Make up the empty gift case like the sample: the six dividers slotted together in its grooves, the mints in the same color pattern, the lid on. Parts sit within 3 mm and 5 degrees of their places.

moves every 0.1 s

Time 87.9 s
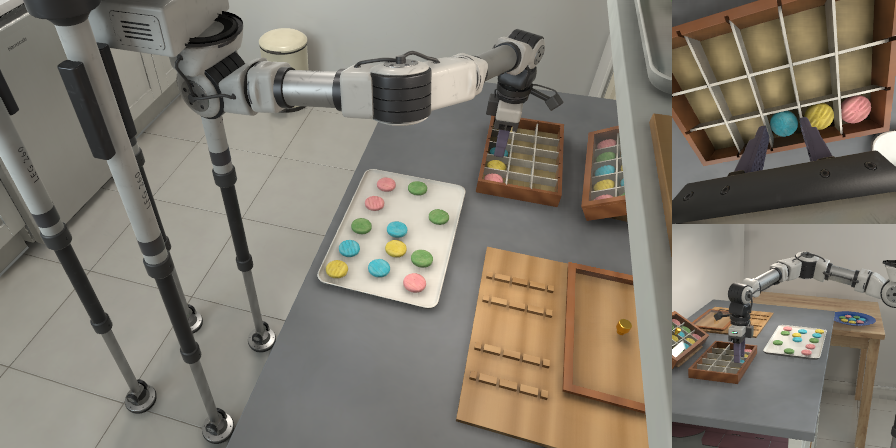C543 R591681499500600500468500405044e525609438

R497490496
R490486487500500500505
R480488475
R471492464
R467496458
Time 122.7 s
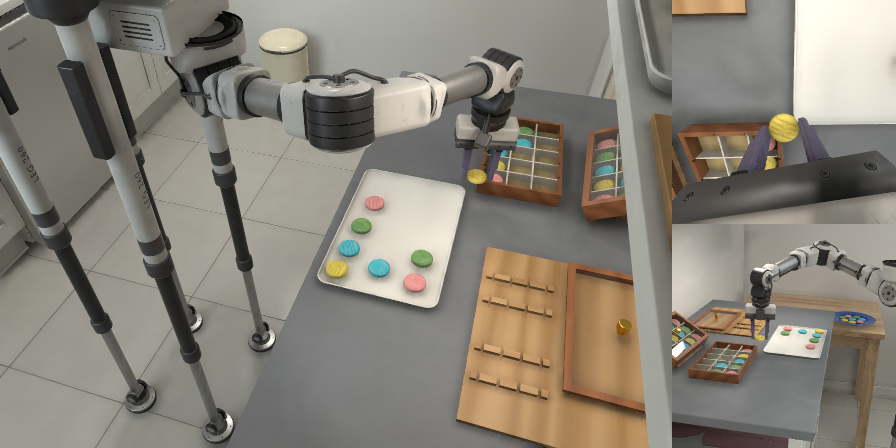C543 R572674468500600500401500513040e503601412

R542500538500509499500
R542500538500508499500
R541501537500507499500
R541502536500507500500
R538505533500507499500
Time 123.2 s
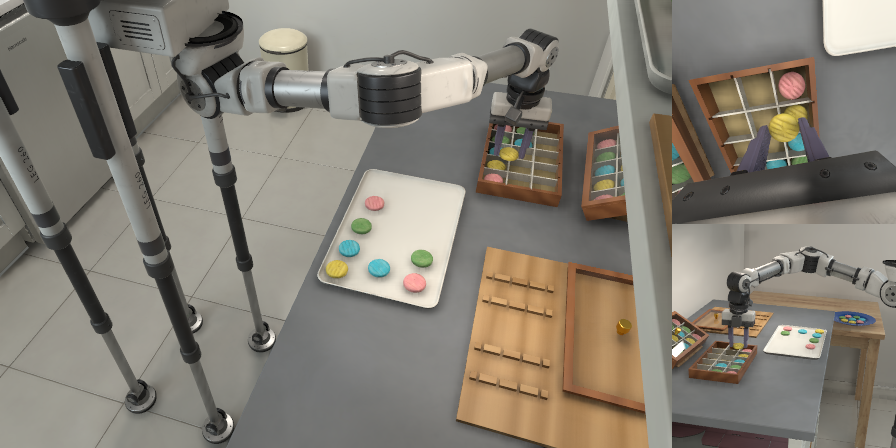C543 R593674487499600500404499527040e521605433

R530509526500505499500
R521514518500503499500
R511513508
R504511503
R501506500
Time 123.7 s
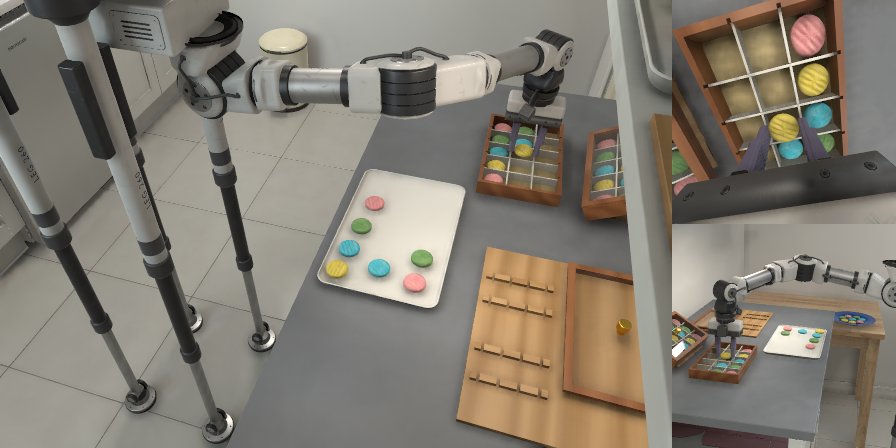C543 R603680495500600500405500532040e528611445

R500504500
hold
hold
hold
R500500500500500500505
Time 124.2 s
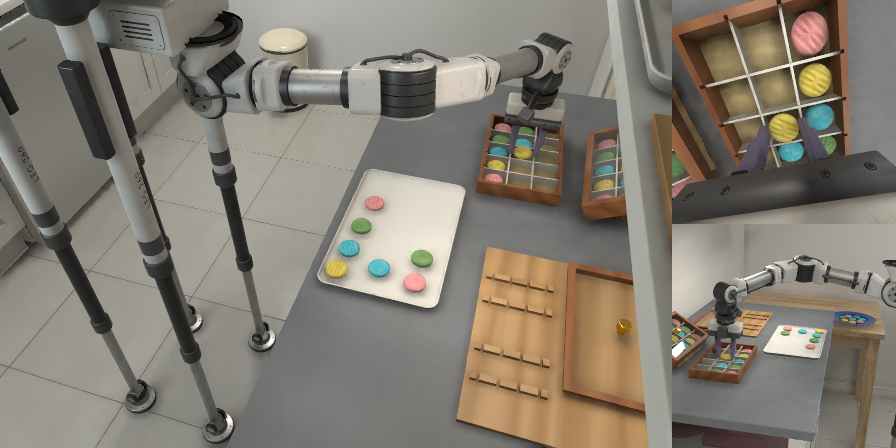C543 R603681495500600500405500532040e528611445

hold
hold
hold
hold
hold
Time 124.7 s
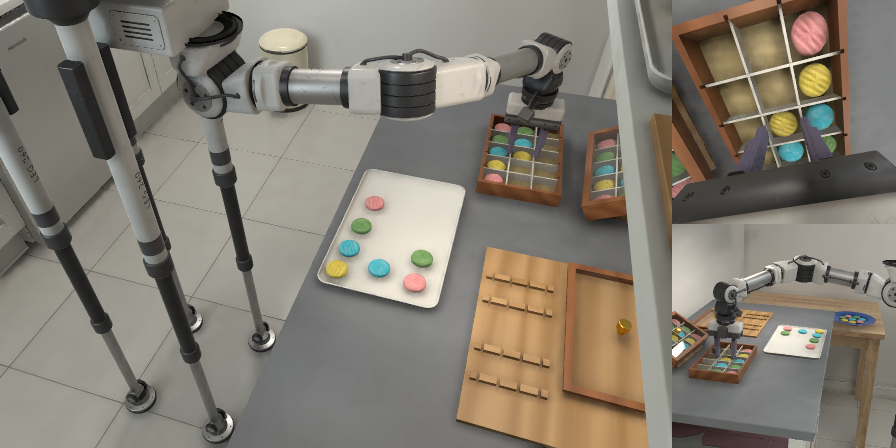C543 R603681495500600500405500532045e528611445

R499496499
R496489496
R487485488500500500504
R475487476
R465493466
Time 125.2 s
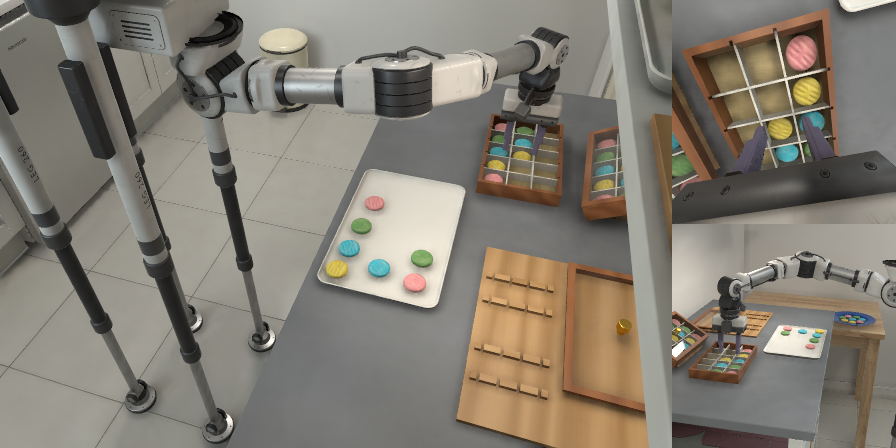C543 R598676490500600500405500532049e524607438

R459496461
R457498459
R457499459
R457500459
R456500459e458494460
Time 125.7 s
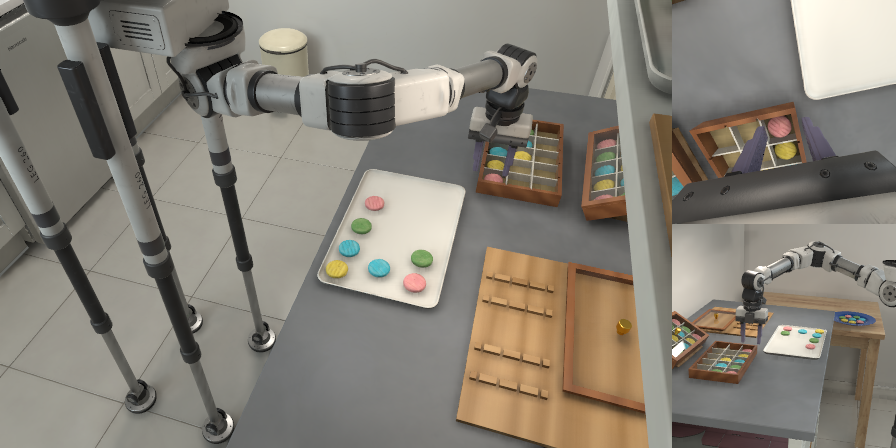C543 R577675471501600500405501532049e507600415

R456500458
R457500459
R457500459
R457500459
R457500459
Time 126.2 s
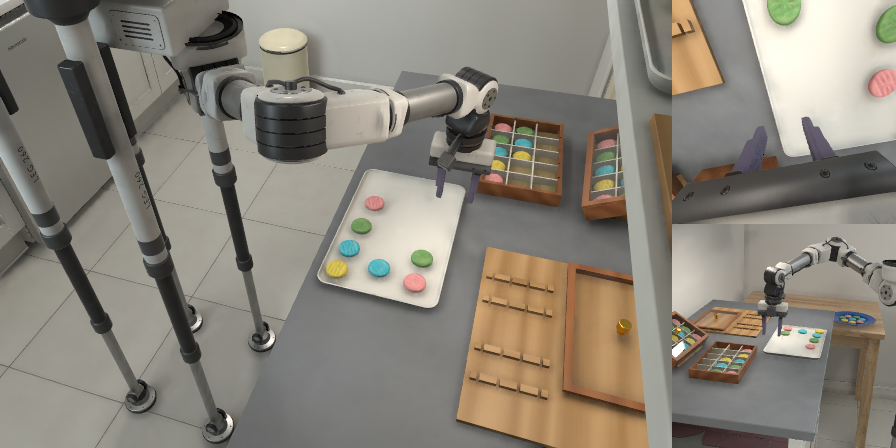C543 R555675450501600500405501532049e483597399

R457500459
R457500459
R457500459
R457500459e442501490
R458502459
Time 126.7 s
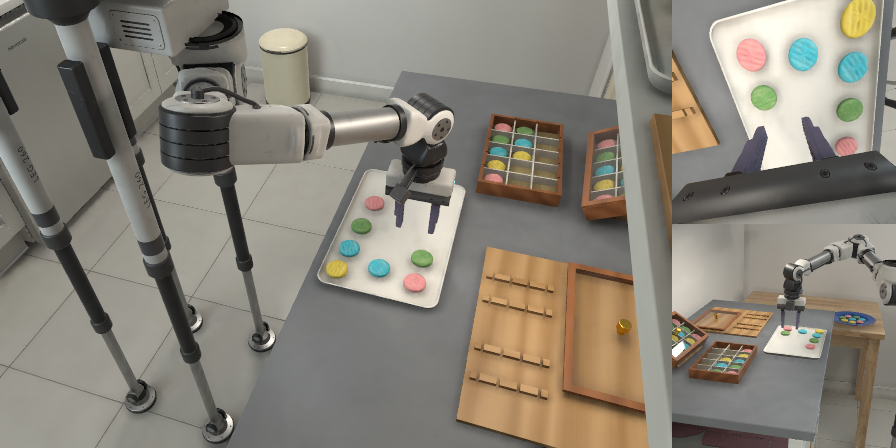C543 R533675430500600500405500532049e454595391

R461505462
R466508468
R475510478
R486511488
R495509495
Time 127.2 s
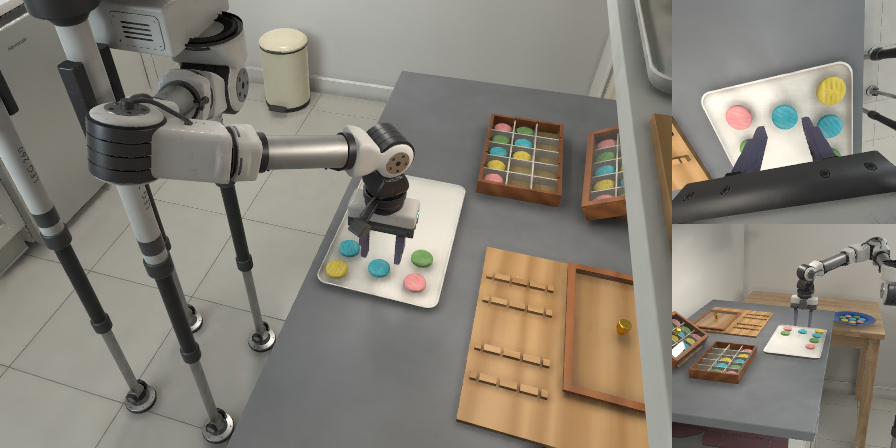C543 R518679416500600500405500532049e435597390

R499506498
hold
hold
hold
R500504500
R500508500500501500500
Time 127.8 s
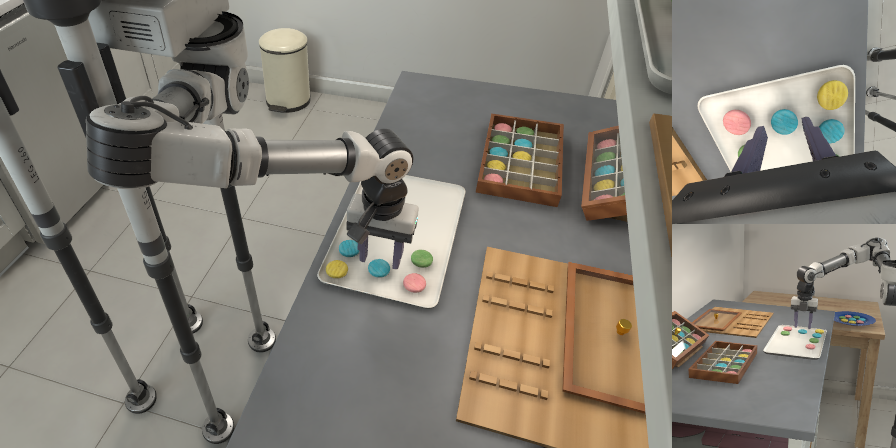C543 R518681415500600500405500532049e435598390

R500513500
R500513500
R500510500
hold
hold
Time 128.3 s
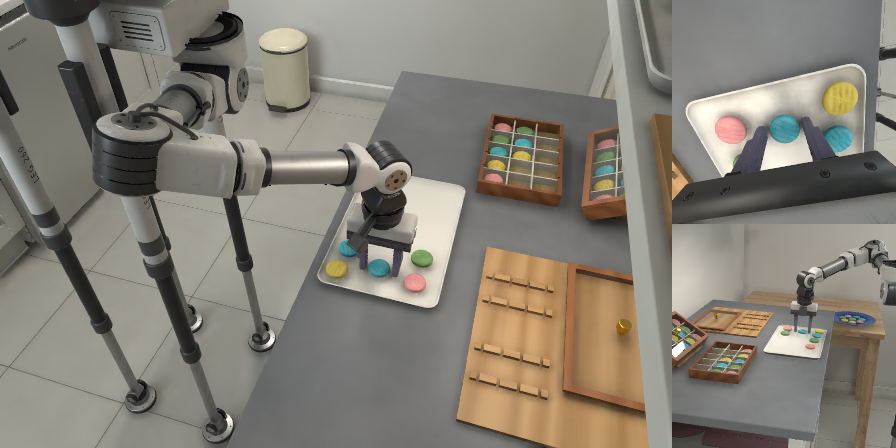C543 R518686415500600500405500532049e436600389

R500500500500500500489
hold
hold
hold
R500498500
R500491500
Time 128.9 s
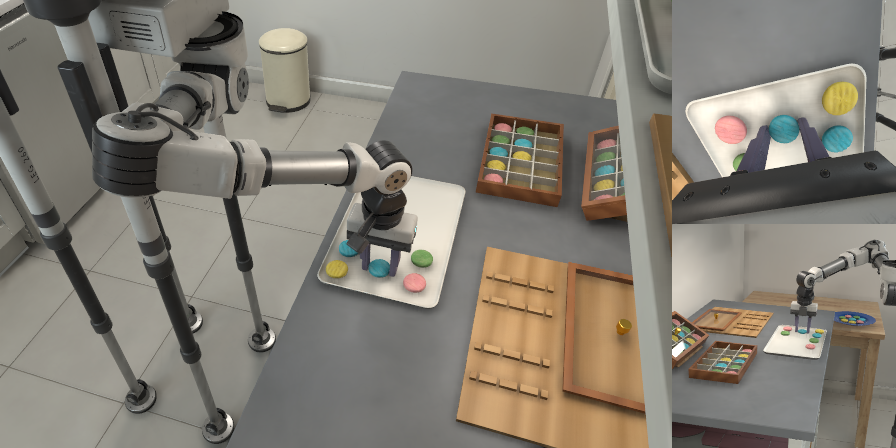C543 R518686415500600500405500532040e436600389

R503483502500500500497
R513478511
R525477521
R536482530
R541487534
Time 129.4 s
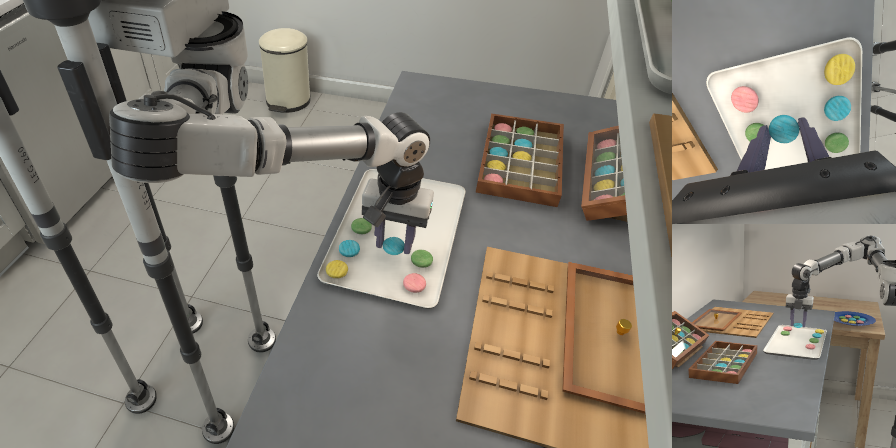C543 R526676422500600500405500532040e445595390

R544492537
R544495538e556503508
R544498538
R544500538
R544500537
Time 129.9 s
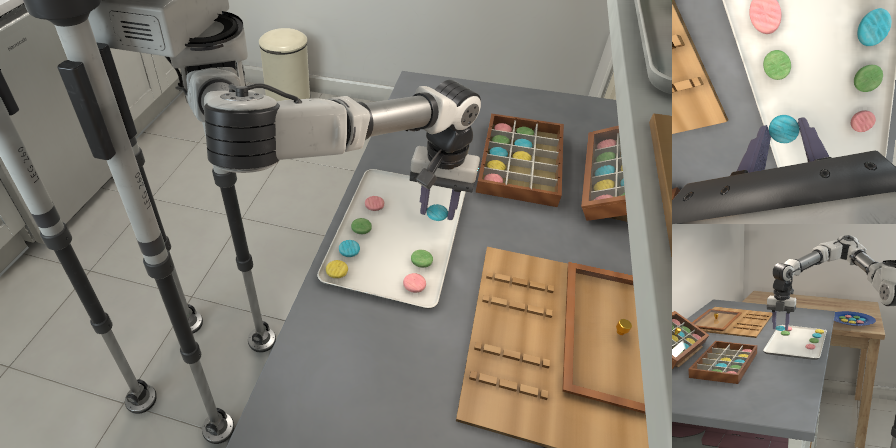C543 R549674441500600500405500532040e473596395

R544500537
R544500537
R544501538
R544500538500499499500
R544500537
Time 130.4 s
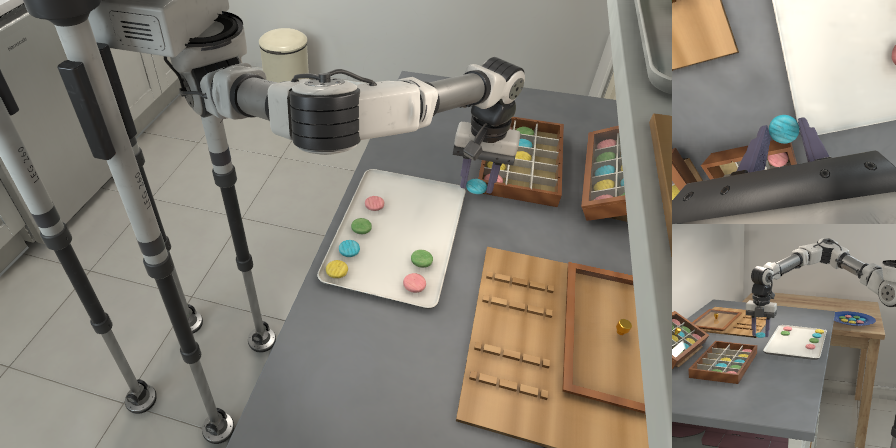C543 R571674460500600500405500532040e498599408

R544500537
R544501537
R544502536
R541504534
R533509527
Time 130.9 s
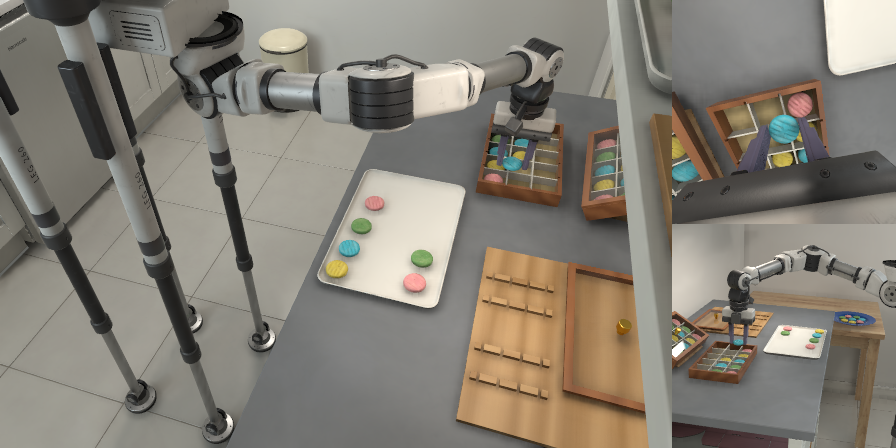C543 R593675478500600500405500532040e518604428

R523513519
R512514509
R504511503
R500507500
R500504500
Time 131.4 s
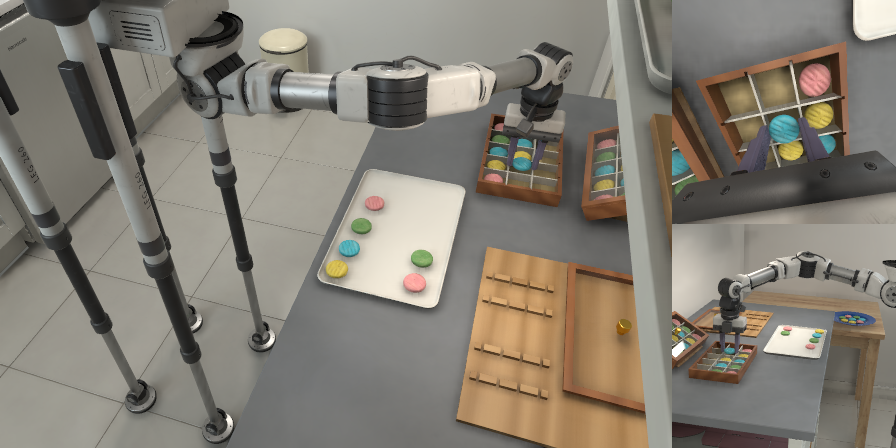C543 R599680483500600500405500532040e523609435

hold
hold
hold
R500500500500500500505
hold
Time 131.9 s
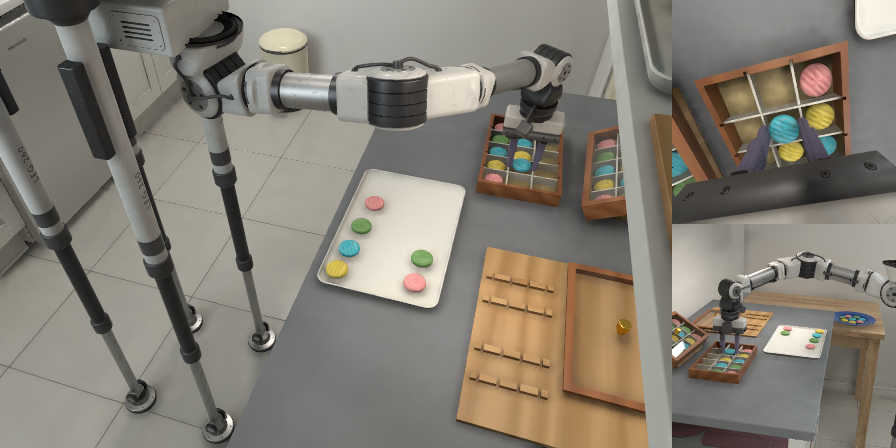C543 R599681483501600500405500532040e523609435

hold
hold
R499498500
R498493498
R494487494500500500504
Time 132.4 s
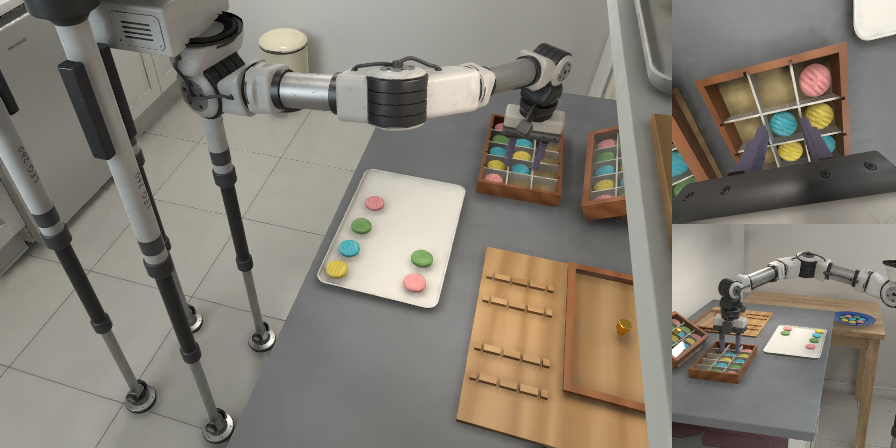C543 R598680483500600500405500532045e523609434

R484486483
R473489471
R465494463e470491459
R462497460
R461499459
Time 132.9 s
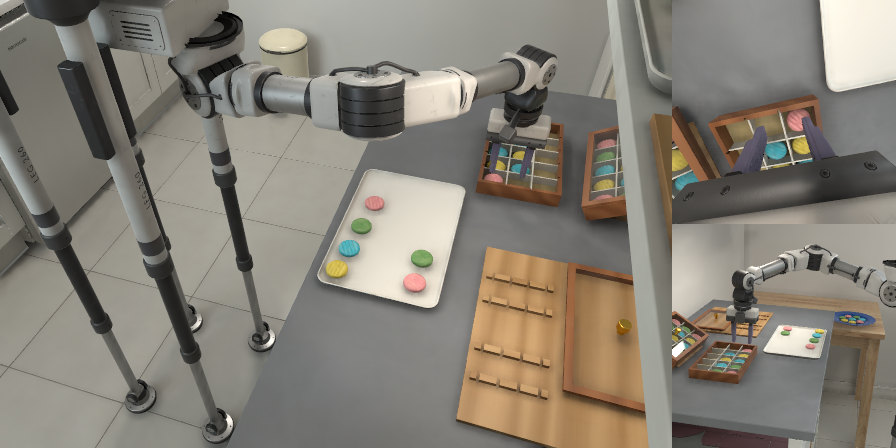C543 R585675469501600500405501532049e511603419

R460500459
R460499459
R461499460
R461500459
R461500459
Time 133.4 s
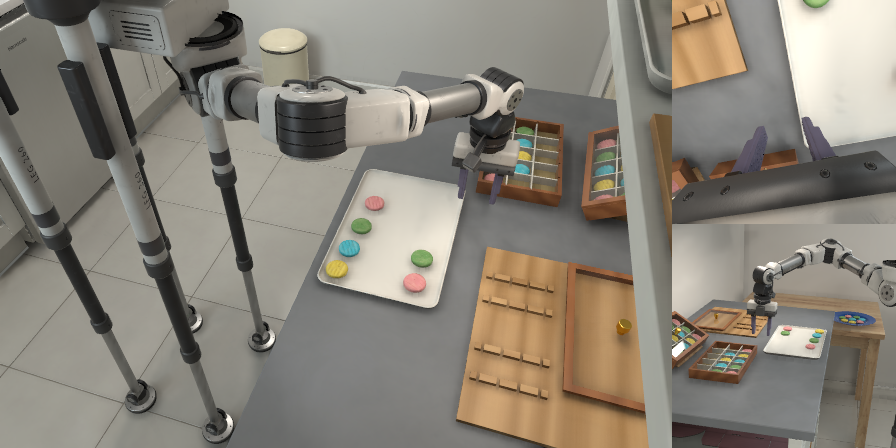C543 R565675449501600500405501532049e490599402

R461500459
R461500460
R461502460e451500482
R462504460e452502485
R467507465e458504488
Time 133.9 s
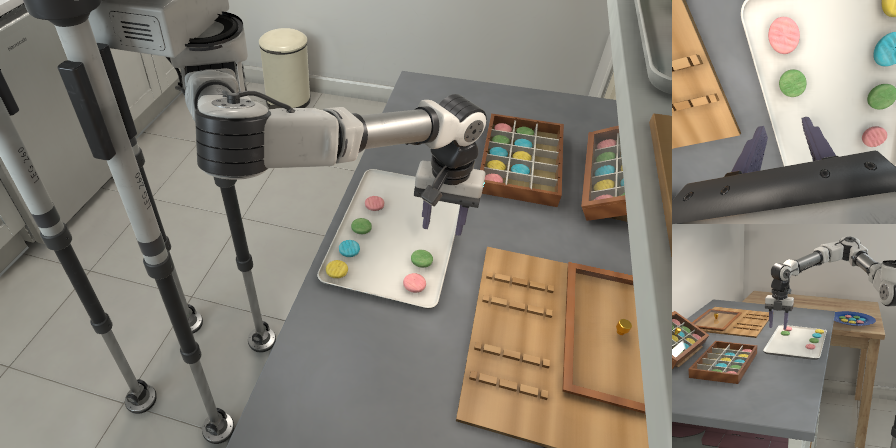C543 R546676429501600500405501532049e465598392

R473509472
R484510484
R493510493
R499507499
R499504499
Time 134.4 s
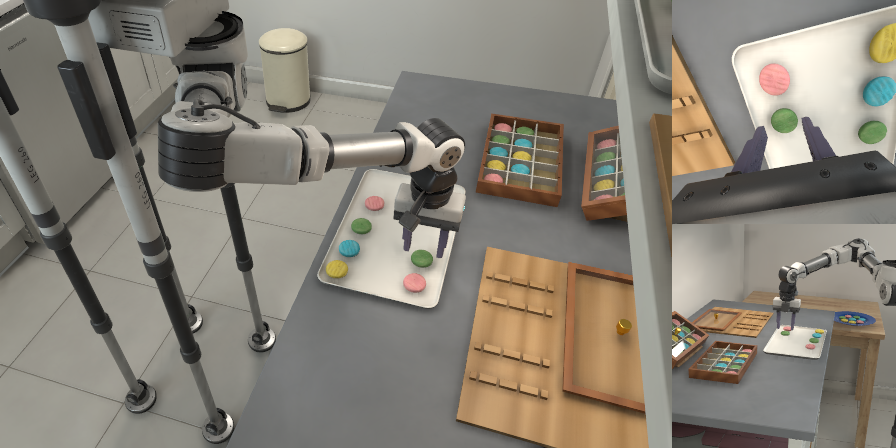C543 R538680421500600500405500532049e456599390

hold
hold
hold
R500504500
R500508500500501501500
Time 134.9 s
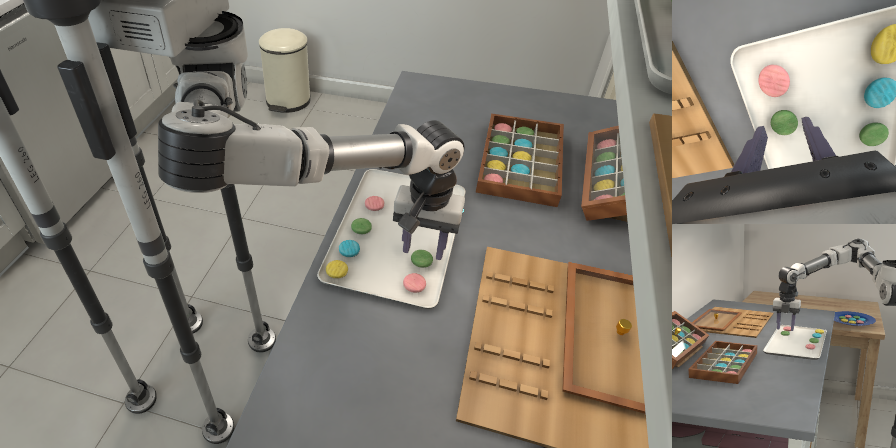C543 R538682421500600500405500532049e456600390

R500512500
R500513500
R500509500
hold
R500500501
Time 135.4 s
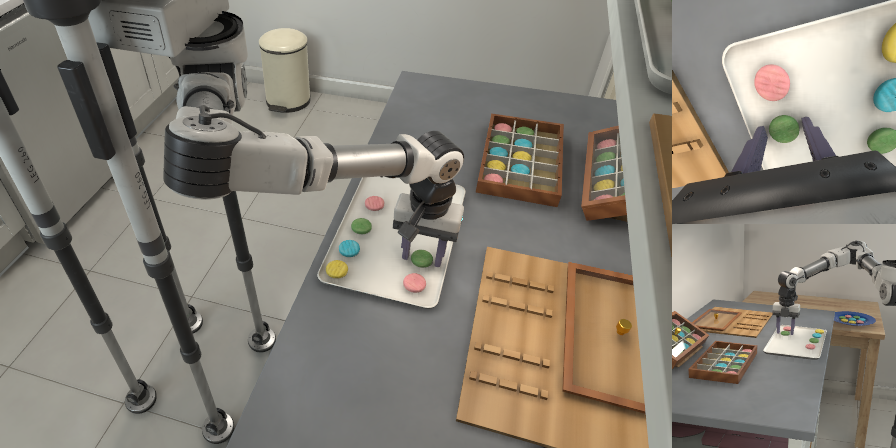C543 R538686421499600500405499532049e457602390

R500500501500500499489
R500500500
R500500500500500500500
R500500500
hold
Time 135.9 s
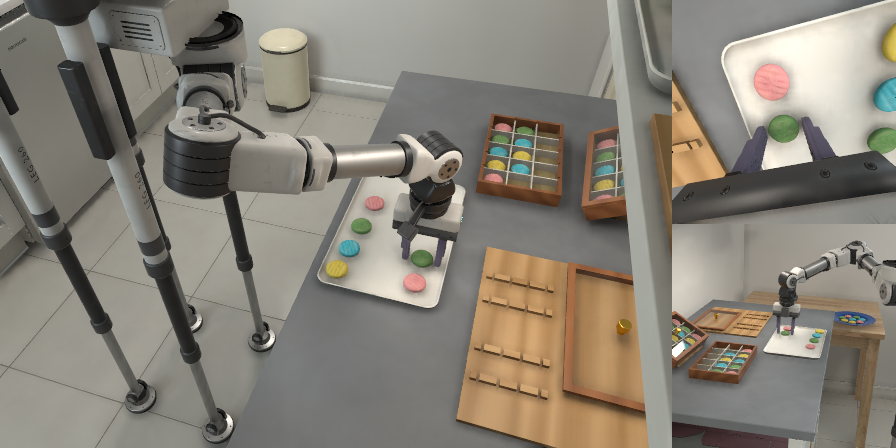C543 R538686421500600500405500532049e457602390

hold
hold
hold
R500499500
R501492500
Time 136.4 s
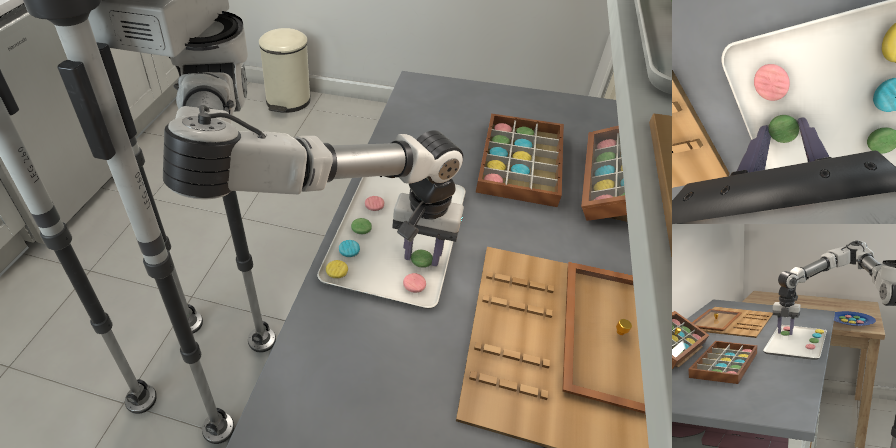C543 R538685421500600500405500532040e457602390

R502484502500500500497
R511478509
R521478519
R532481528
R537487533
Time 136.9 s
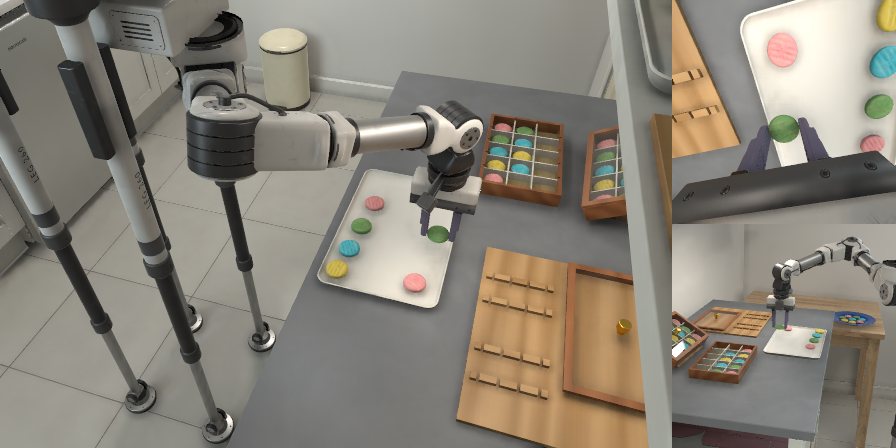C543 R547676429500600500405500532040e465597392

R540492536
R541495537
R541498537
R541499536
R541500536500499499500
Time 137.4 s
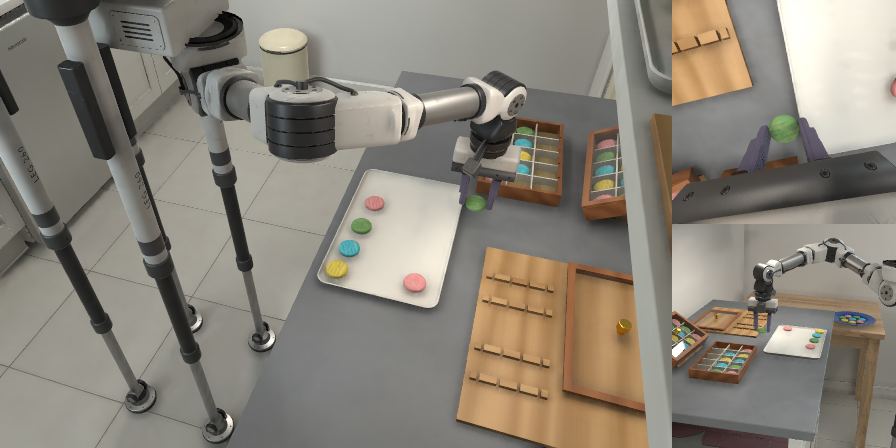C543 R568674447499600500405499532040e489598402

R541500536
R541501537
R540501536
R539503535
R536505532
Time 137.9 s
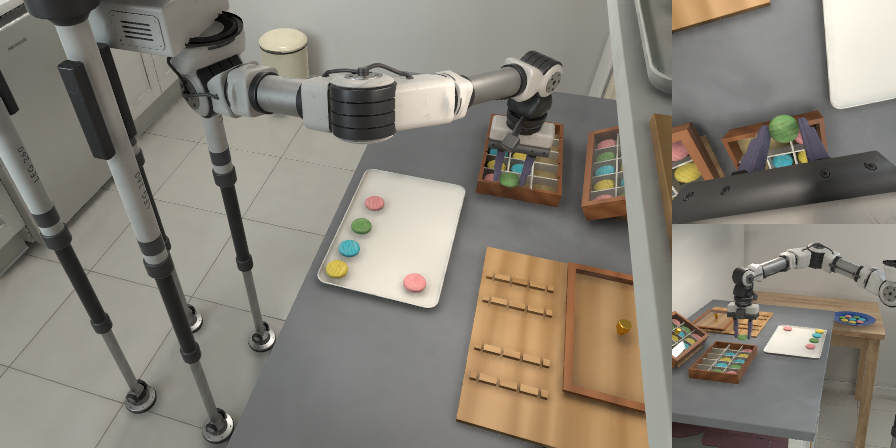C543 R588674465500600500405500532040e509602417

R529510526
R519513517
R509513508
R503510502
R501507500
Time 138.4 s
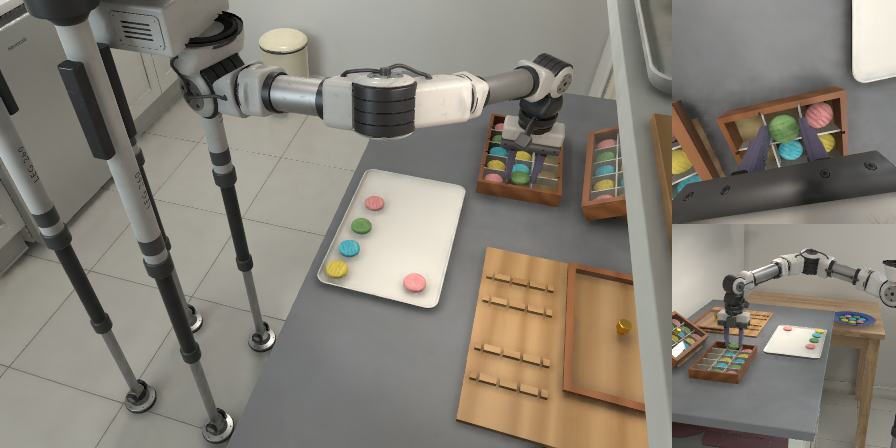C543 R595680471500600500405500532040e518607426

R500504500
hold
hold
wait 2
R500500499
R499499498500500500505
